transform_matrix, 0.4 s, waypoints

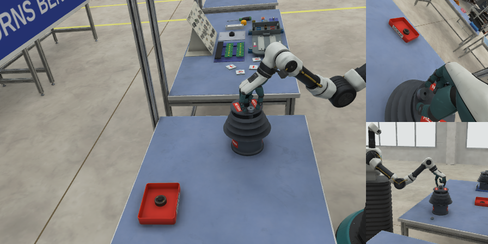R 607 -343 223, 0 0 -100, 98 -20 0, 22, tips 15 21 124, 15 73 125, 7 43 74, -10 40 63, -21 39 59. Base. Camera 1152 620 923, -22 -80 -56, -93 34 -12
matrix: 0.199 0.980 -0.004 0.607 0.980 -0.199 -0.005 -0.343 -0.006 -0.003 -1.000 0.223; gripper: 0.022; thumb: 0.015 0.021 0.124; index: 0.015 0.073 0.125; middle: 0.007 0.043 0.074; ring: -0.010 0.040 0.063; little: -0.021 0.039 0.059
base: 0.000 0.000 0.000

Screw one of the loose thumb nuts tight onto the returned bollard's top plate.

matrix: -0.667 0.745 0.000 0.607 0.745 0.667 -0.001 -0.343 -0.001 -0.001 -1.000 0.224; gripper: 0.023; index: 0.015 0.074 0.125; middle: 0.007 0.044 0.074; ring: -0.009 0.040 0.066; little: -0.021 0.039 0.060
